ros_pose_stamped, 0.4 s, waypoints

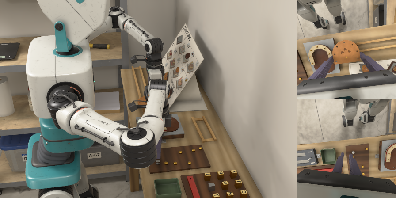R 343 -216 97, 0 0 -100, 30 95 0, 22. L 409 163 76, 0 0 -100, 6 100 0, 109. Base. Camera 102 -1215 957, 17 83 -53, 98 -20 0
right_pose: {position: {x: 0.3427, y: -0.2156, z: 0.0969}, orientation: {x: 0.153, y: 0.988, z: 0.000, w: 0.002}}
right_gripper: {position: 0.0218}
left_pose: {position: {x: 0.4088, y: 0.1632, z: 0.0759}, orientation: {x: -0.030, y: -1.000, z: -0.001, w: 0.002}}
left_gripper: {position: 0.1093}
base: {forward: 0.0000, left: 0.0000, turn_left: 0.000}

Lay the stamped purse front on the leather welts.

right_pose: {position: {x: 0.3428, y: -0.2157, z: 0.0966}, orientation: {x: 0.152, y: 0.988, z: 0.000, w: 0.002}}
left_pose: {position: {x: 0.4073, y: 0.0751, z: 0.0787}, orientation: {x: -0.030, y: -1.000, z: 0.000, w: 0.002}}
left_gripper: {position: 0.0993}
base: {forward: -0.0001, left: 0.0000, turn_left: 0.000}
